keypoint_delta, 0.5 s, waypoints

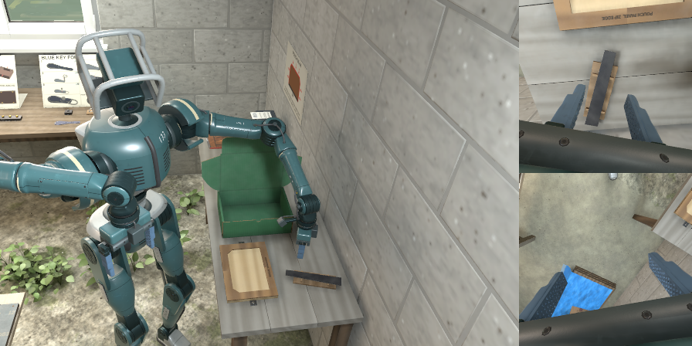R -264 816 746, 0 100 0, 62 0 79, 110. L 217 1150 1119, -1 100 0, 14 0 99, 53. Base. Camera 2064, 3 59 81, 100 -6 0

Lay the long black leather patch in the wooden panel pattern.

L518585497501500491504501509 B500500500
